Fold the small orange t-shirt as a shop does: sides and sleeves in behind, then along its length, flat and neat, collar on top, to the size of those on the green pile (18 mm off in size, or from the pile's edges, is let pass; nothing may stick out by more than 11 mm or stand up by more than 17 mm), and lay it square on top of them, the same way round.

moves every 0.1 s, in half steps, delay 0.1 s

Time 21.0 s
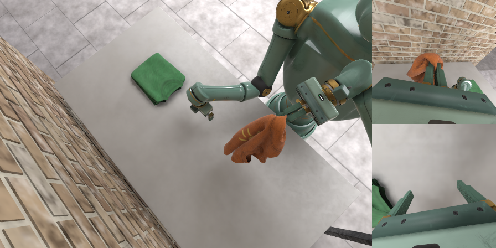C572 R499783353507600506568500427110e562751367 L547664300413531462460499592005e623664257

L502480500496502508500
hold
L500498500
hold
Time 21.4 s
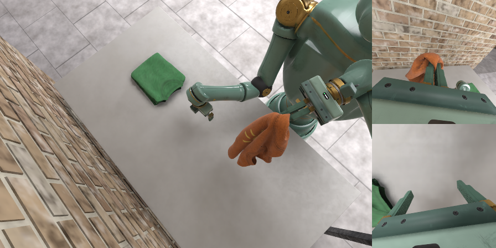C572 R499783353507600506568500427110e562751367 L548660300411526462461500592005e624664256

hold
hold
hold
hold
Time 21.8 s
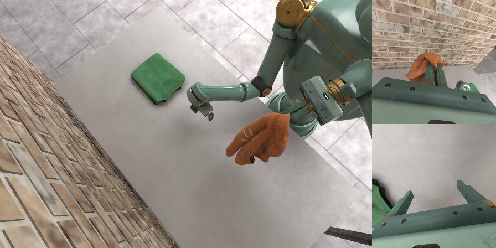C572 R499783353507600506568500427110e562751367 L548660300411526462461500592005e624664256

hold
hold
hold
hold
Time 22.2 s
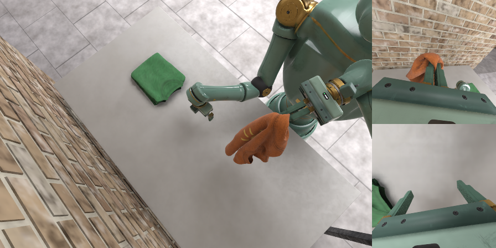C572 R499783353507600506568500427110e562751367 L548660300411526462461500592005e624664256

hold
hold
hold
hold
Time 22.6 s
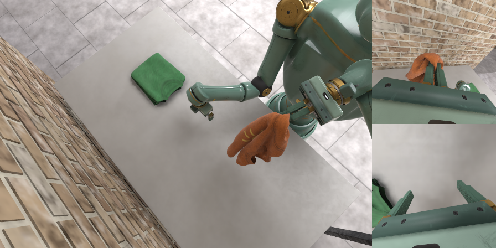C572 R499783353507600506568500427110e562751367 L548660300411526462461500592005e624664256

hold
hold
hold
hold
